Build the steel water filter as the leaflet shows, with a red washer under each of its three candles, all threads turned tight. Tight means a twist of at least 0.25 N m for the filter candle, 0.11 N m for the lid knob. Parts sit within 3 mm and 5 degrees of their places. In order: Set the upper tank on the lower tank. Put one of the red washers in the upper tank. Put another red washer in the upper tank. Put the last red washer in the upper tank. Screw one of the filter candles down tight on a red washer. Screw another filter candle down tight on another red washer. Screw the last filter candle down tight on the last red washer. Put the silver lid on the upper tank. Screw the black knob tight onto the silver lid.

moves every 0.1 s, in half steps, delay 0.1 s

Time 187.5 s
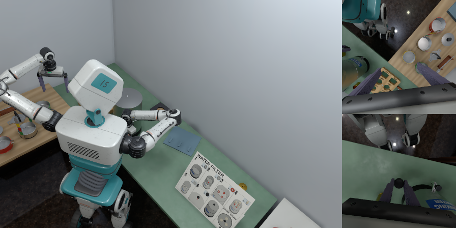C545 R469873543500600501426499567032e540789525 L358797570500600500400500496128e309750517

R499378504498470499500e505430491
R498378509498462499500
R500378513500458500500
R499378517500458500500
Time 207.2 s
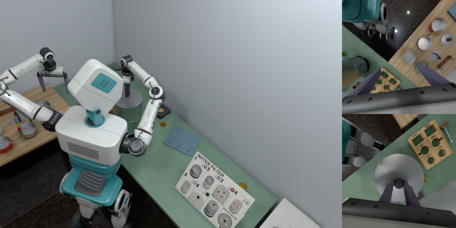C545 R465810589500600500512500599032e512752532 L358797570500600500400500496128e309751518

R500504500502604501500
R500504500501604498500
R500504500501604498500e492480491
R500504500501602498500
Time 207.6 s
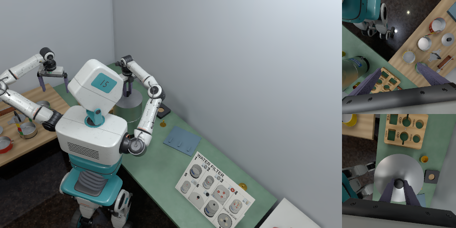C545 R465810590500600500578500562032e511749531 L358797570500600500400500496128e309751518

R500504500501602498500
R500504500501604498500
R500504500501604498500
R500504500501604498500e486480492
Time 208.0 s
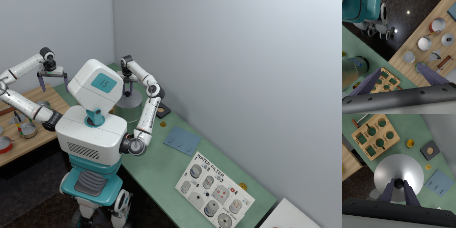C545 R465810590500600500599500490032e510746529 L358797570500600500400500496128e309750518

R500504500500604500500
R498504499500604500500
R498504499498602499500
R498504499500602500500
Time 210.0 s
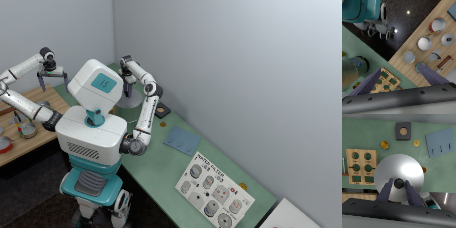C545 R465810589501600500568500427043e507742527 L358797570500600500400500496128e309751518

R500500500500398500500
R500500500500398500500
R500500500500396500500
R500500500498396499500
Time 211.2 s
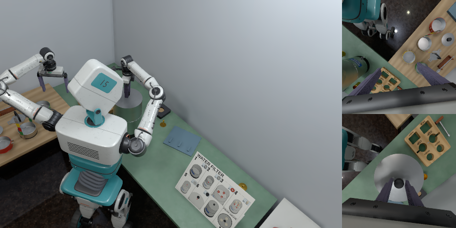C545 R465810589500600500503500600043e513752532 L358797570500600500400500496128e309751518

R498500499500396500500
R500500500500396500500
R500500500498396499500
R500500500498396499500
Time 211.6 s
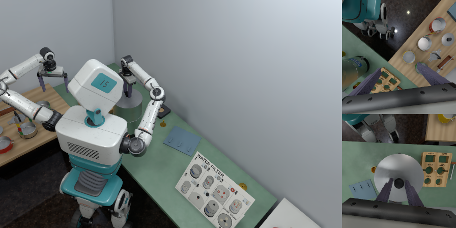C545 R465810589500600500432500573043e513755533 L358797570500600500400500496128e309751518

R498502499500396500500
R500500500500404500500
R500500500500440500500
R500500500500478500500
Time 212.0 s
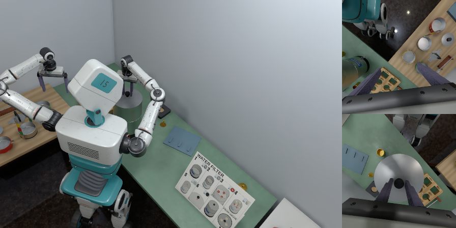C545 R465810589500600500401500510043e514758534 L358797570500600500400500496128e309751518

Re498492499
R500500500500500500483
hold
hold
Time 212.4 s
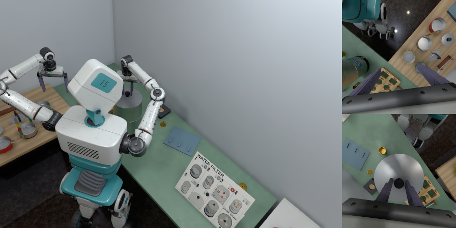C545 R465810589500600500400500506043e514757534 L358797570500600500400500496128e309750518

hold
hold
hold
R500502500500506500492
R500504500500518500500
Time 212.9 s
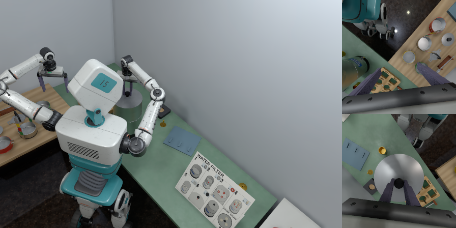C545 R465810589500600500400500506032e514757534 L358797570500600500400500496128e309751518

R500504500500552500500
R500504500500584500500
R500504500500600500500
R500504500500604500500
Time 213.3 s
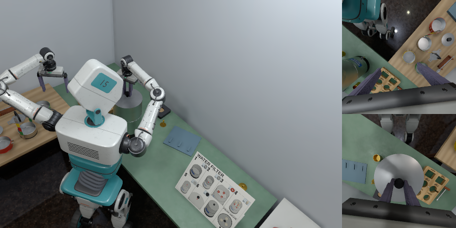C545 R465810589500600500413500550032e513757533 L358797570500600500400500496128e309751518

R500504500500604500500
R500504500500604500500e497484495
R500504500500604500500
R500504500500604500500
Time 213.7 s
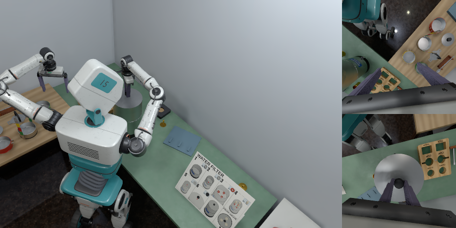C545 R465810589500600500473500596032e513754532 L358797570500600500400500496128e309750518

R500504500500604500500
R500504500500604500500
R500504500501604498500
R500504500501604498500e492480491
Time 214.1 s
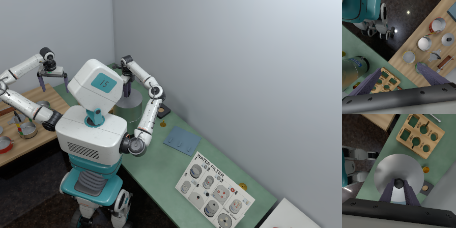C545 R465810589500600500548500588032e512751531 L358797570500600500400500496128e309750518

R500504500500604500500
R500504500501604498500
R500504500501604498500
R500504500501604498500
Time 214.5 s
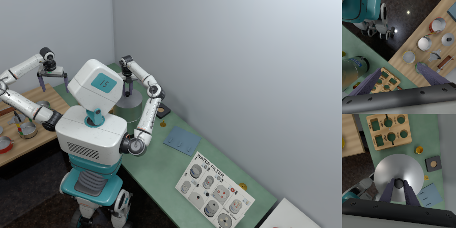C545 R465810589500600500596500529032e511748530 L358797570500600500400500496128e309751518

R500504500501604498500
R500504500500604500500e486480492
R500504500500604500500
R500504500501604498500
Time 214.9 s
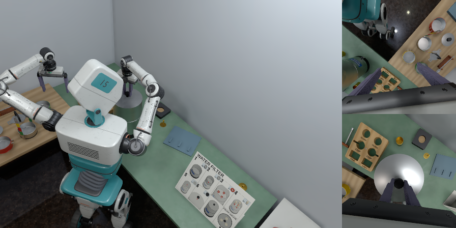C545 R465810589500600500588500453032e509744528 L358797570500600500400500496128e309751518

R500504500500604500500
R500504500500604500500
R500504500500604500500
R500504500500604500500e479480491
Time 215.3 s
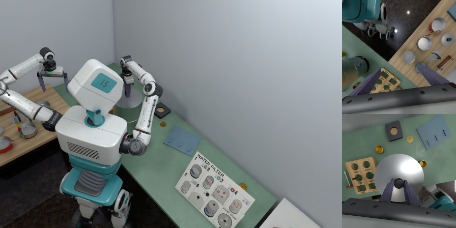C545 R465810589500600500530500405032e506741526 L358797570500600500400500496128e309751518

R500504500500604500500
R500504500500596500511
R500504500500560500500
R500504500500522500500
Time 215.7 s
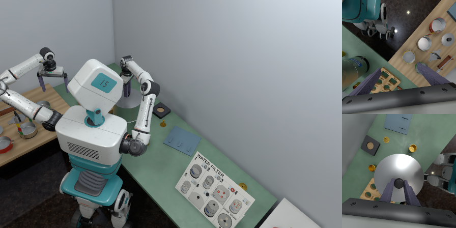C545 R465810589500600500460500408032e502737524 L358797570500600500400500496128e309750518

hold
R500500500500494500500
R500500500500456500500
R500498500500416500500
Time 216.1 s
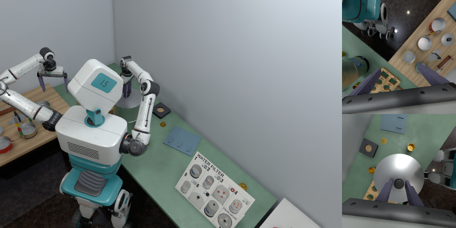C545 R465811589500600500462500408043e502737524 L358797570500600500400500496128e309750518

R502498501500400500500
R502498501500398500500
R500500500500396500500
R500498500500396500500
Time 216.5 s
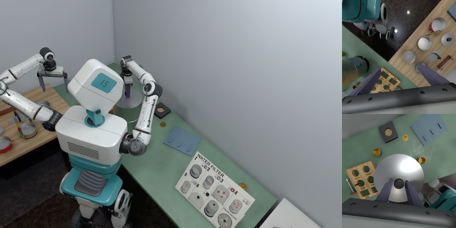C545 R465811589500600500535500406043e505740526 L358797570500600500400500496128e309750518

R500498500500396500500e508512506
R499500502500396500500
R500500500500396500500
R500500500500398500500
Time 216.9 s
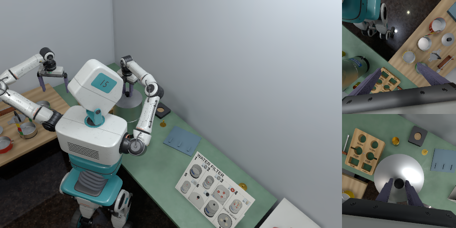C545 R465810589500600500591500459043e508743528 L358797570500600500400500496128e309751518

R500502500500398500500
R500500500500396500500
R500500500500396500500
R500500500500396500500e505512507
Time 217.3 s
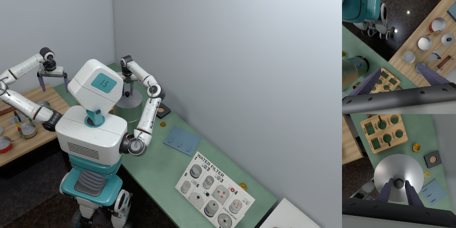C545 R465810590500600500594500535043e510748530 L358797570500600500400500496128e309751518

R500500500500396500500
R500500500500396500500
R500502500498396499500
R500500500498396499500
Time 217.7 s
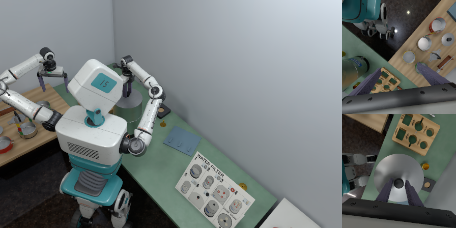C545 R465810589500600500541500591043e512751531 L358797570500600500400500496128e309751518

R498500499500396500500
R500500500500398500500e506510502
R500502500498396499500
R500500500498396499500
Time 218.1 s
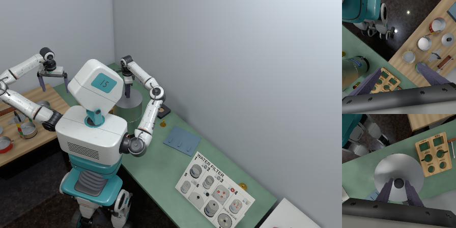C545 R465810589501600500465500594043e513754532 L358797570500600500400500496128e309751518

R500500500499396502500
R500500500499396502500
R500500500500396500500
R500500500500404500500e498502503
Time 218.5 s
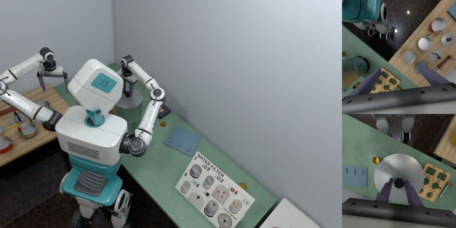C545 R465810589500600500409500542043e514757534 L358797570500600500400500496128e309751518

R500500500500440500500
R500500500
hold
R500500500500500500483
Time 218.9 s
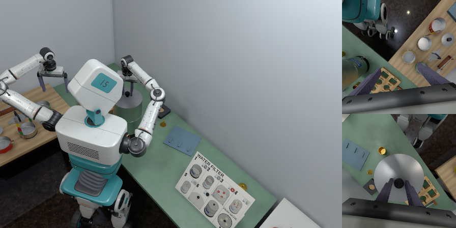C545 R465810589500600500400500506043e514758534 L358797570500600500400500496128e309751518

R500500500
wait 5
R500500500500500500492
hold
hold
R500502500500506500500
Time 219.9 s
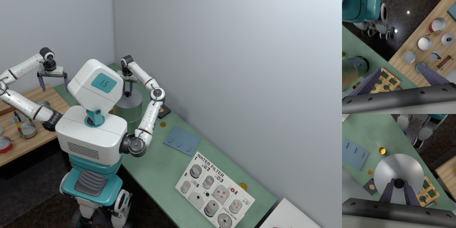C545 R465810589500600500400500506032e514758534 L358797570500600500400500496128e309751518

R500504500501518498500
R500504500500554500500
R500504500500590500500
R500504500498606499500
